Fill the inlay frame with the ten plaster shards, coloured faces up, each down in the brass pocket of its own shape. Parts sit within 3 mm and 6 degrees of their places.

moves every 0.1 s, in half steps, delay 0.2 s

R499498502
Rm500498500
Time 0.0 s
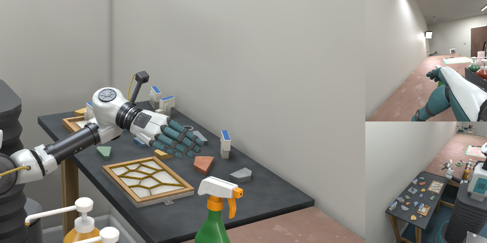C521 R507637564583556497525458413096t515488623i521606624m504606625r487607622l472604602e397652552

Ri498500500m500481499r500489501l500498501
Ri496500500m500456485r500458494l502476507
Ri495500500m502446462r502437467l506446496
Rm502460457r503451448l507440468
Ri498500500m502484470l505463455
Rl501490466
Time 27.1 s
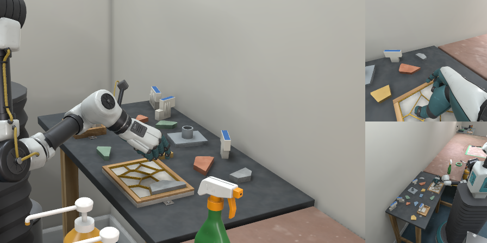C521 R483672635512585552597500477045t515506625i515587626m506544574r490540566l479539560e403646555

R470498609506432501500
R471498612506432502500
R471500612504432502500
R471500612504430502500
R469498613503430503500
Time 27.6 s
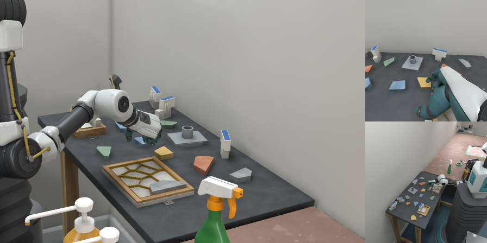C521 R475672662481583553594500534045t515506625i515587626m506544574r490540566l479539560e410649570

R469498613503432503500
R469498613503432503500
R469498613503432503500
R469496613502432505500
R471498603500438504500
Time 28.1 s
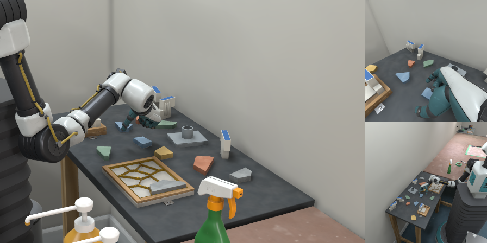C521 R467673689453581535559500581045t515506625i515587626m506544574r490540566l479539560e423646597

R474500591501446503500
R476506577501454503500
R478516560502464501500
R485520539500476500500
R489520521500486500500
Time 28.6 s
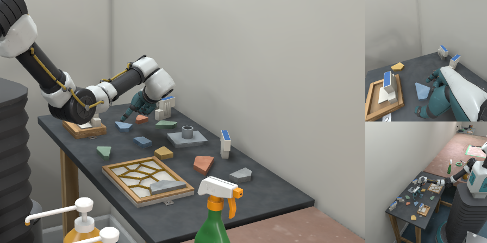C521 R460674711439579509515500599045t515506625i515587626m506544574r490540566l479539560e433629627

R495512507
hold
hold
R496498498
hold
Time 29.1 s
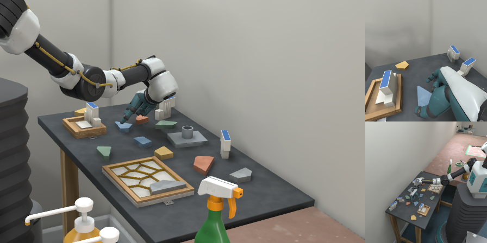C521 R458678715438578504506500600045t515506625i515587626m506544574r490540566l479539560e436623632

hold
hold
hold
R497496497
hold
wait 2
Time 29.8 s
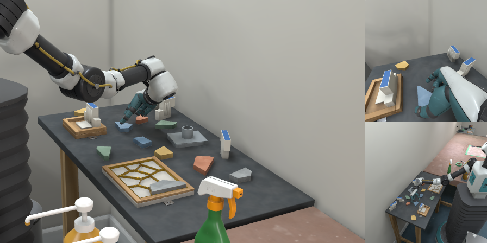C521 R458678715438579504506500600045t515506625i515587626m506544574r490540566l479539560e435624632

R499508497498498499500
R497520497499496497500
R497528497
R496528498
R498520499
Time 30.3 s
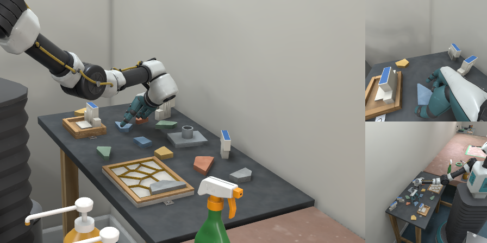C521 R458682714439579502505500600045t515506625i515587626m506544574r490540566l479539560e436621634

R498514499
R498506499
hold
hold
hold
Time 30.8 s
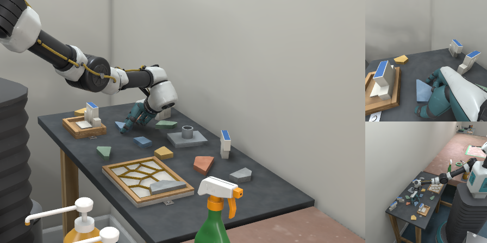C521 R459686715439579503505500600045t515506625i515587626m506544574r490540566l479539560e438617636

Rt500504500i501497500
hold
Ri500497500
Rt500503500i500497500
Rt500504500i500496500
hold
Rt500503500i500496500
Rt500503500i500495500
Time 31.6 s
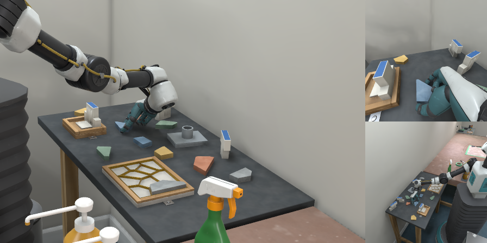C521 R459686715439579503505500600034t515513625i515581626m506544574r490540566l479539560e438617636

Rt500503500i500495500
Rt500504500i500494500
Rt500501500i500498500
Rt500506499i500494499m500500499r500500499l500500498
Rt500507499i500493498m500500497r500500497l501500497
Rt501509499i501491498
R496492498i501492499m500500497r500500497l501500497
R496484498m500500497r500500497
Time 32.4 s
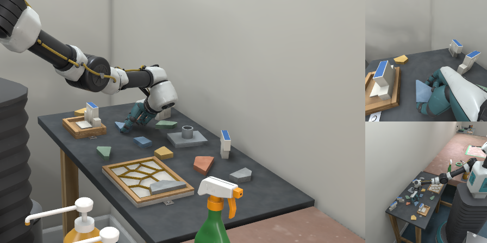C521 R459686715439579503505500600030t515515624i515575625m506544572r491540564l479539558e438617636

R496472498t500509499m500500497l500500498
R496462498m500500497r500500497l500501498
R496458498
R496462498t501508499m500500497r499501498l500501498
R498472499
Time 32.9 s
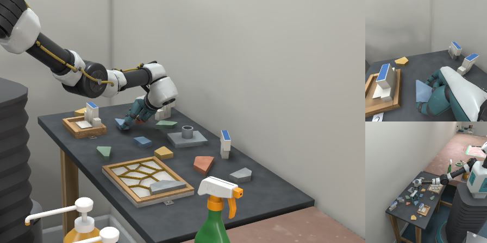C521 R458681714439579503505500600029t515516624i515576625m506544567r491540560l479540554e436623633

R496486498
Rm500501499r500501499l500501499
hold
hold
R498486488500498504500
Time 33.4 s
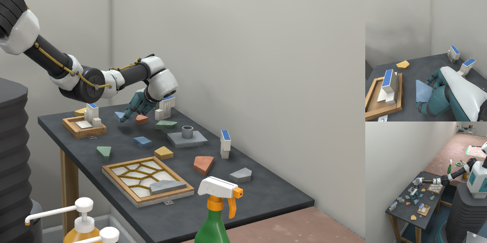C521 R458677714439579503505500600030t515516624i515576625m506545564r490541558l478541552e435624632

R503478473501498507500
R509476445501498513500
R512478418502498520500
R515486391501496527500
R518494373501494529500
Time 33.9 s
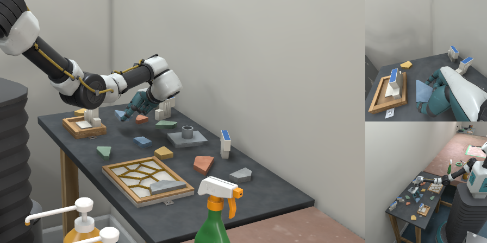C521 R460673705432574502503500600030t515516624i515576625m506545564r490541558l478541552e438629623

R518500364499494528500
R518500362501494522500
R517498361500496515500
R516496363500496509500
R515496360500494500500
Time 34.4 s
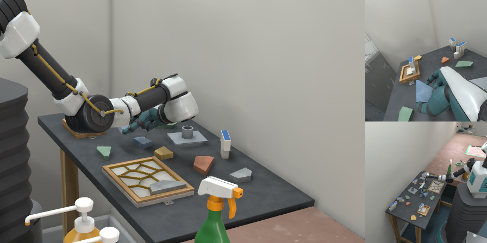C521 R465673671419559500499500600030t515516624i515576625m506545564r490541558l478541552e446635595

R516496363501494492500
R516494363501494483500
R513494364501494478500
R511496370502496475500
R510498380503496473500
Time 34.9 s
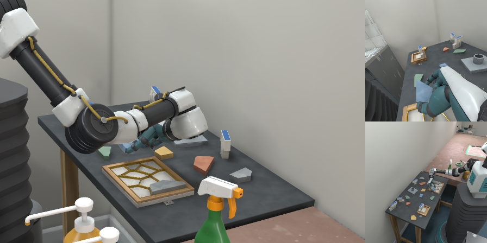C521 R469673636425566496495499600030t515516624i515576625m506545564r490541558l478541552e451627560

R507506403501496477500
R506514431499496482500
R502518460500498489500
R501514483
R500508496
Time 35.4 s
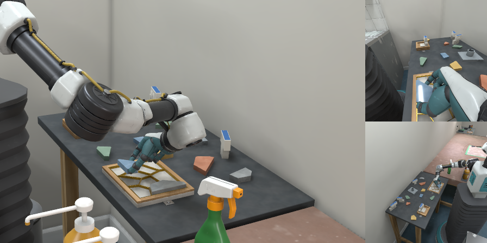C521 R472676614438579496492499600030t515516624i515576625m506545564r490541558l478541552e456608540

R500502500498500499500
hold
hold
hold
hold
hold
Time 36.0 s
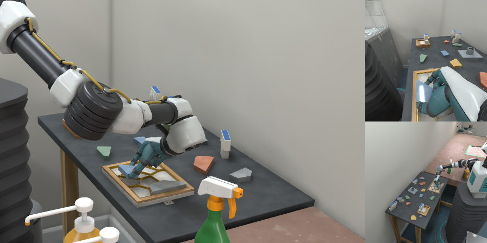C521 R472677613439579495492500600030t515516624i515576625m506545564r490541558l478541552e455608539

R498496504
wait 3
R498502499499502497500
R499508497500502496500
R499510497
R498510499
R499510502498500499500
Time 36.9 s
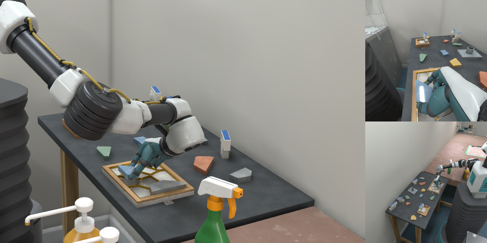C521 R472679613440580496492500600030t515516624i515576625m506545564r490541558l478541552e455608539

R499512502
R499510502
R497508501
R497506501
R499504502
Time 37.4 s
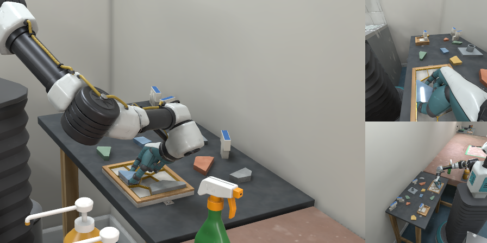C521 R472682613440580495493500600030t515516624i515576625m506545564r490541558l478541552e453612540

hold
R499498502
hold
hold
Rt500504500i501496500
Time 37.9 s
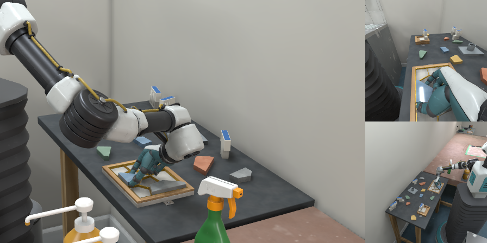C521 R472683613440580495492500600030t515516624i515576625m506545564r490541558l478541552e452613541

R497494501t501500500i500499500
R497492501t500498500i500502500
R499490502t500496500i500504500
R499482502t500494500i500507500m500499503r500500502l500500502
R499474502t500496500m500499505l501498503
R497462501m500500506r500499506l501498503
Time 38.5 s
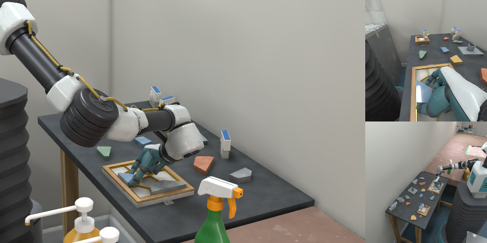C521 R472682613440580495493500600035t515513624i515579626m506545564r490541558l478541552e453612540

R497458501m500500506l500499502
R497468501m500500505r500500504l500500502
Rt500501500r500500502l500500502
R499494502r500500502
Rl500500502
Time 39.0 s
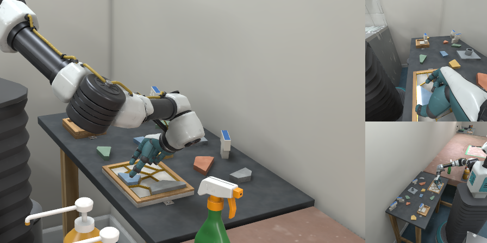C521 R472675613441580495492501600040t515509624i515584626m506544573r490540564l478540556e457603538

hold
R497498501l500500502 B500500504
B500500517
B500500536
B500500551
B500500559
